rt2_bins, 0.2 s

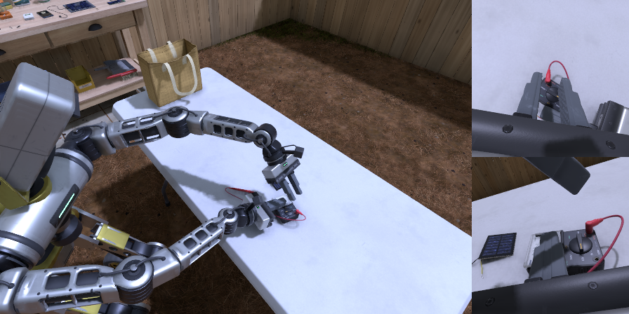R 678 185 42, 80 56 -23, 58 -82 1, 0. L 712 174 108, 51 -42 -75, -64 -77 0, 22. Camera 596 -348 804, -9 69 -72, 99 11 -2

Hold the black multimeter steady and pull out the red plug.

0 128 128 128 128 128 128 255 128 128 128 128 128 128 203
